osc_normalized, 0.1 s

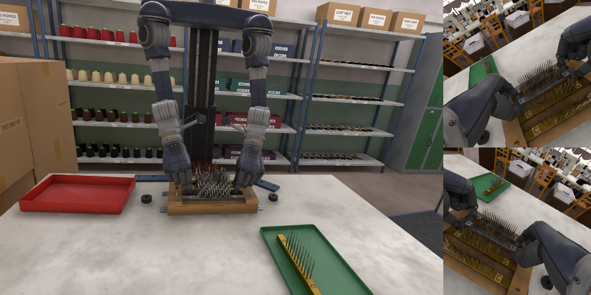R 528 -68 61, -3 25 -97, 100 10 -1, 3, tips 15 35 124, 15 61 125, 7 45 63, -10 43 55, -22 42 51. L 527 74 56, -2 -25 -97, -100 8 0, 4, tips 16 -32 124, 17 -58 126, 6 -45 63, -10 -42 56, -22 -42 51. Base. Camera 1179 -99 417, -93 17 -33, 15 99 8

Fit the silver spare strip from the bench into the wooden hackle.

[-0.001, -0.001, -0.022, 0.000, 0.000, 0.000, 1.00, 0.000, 0.000, 0.000, 0.000, 0.000, 0.000, 0.000, 0.000, 0.000, 0.000, 0.000, 0.000, 0.000, 0.000, 0.000, -0.001, 0.000, -0.018, 0.000, 0.000, 0.000, 1.00, 0.000, 0.000, 0.000, 0.000, 0.000, 0.000, 0.000, 0.000, 0.000, 0.000, 0.000, 0.000, 0.000, 0.000, 0.000, 0.000, 0.000, 0.000]
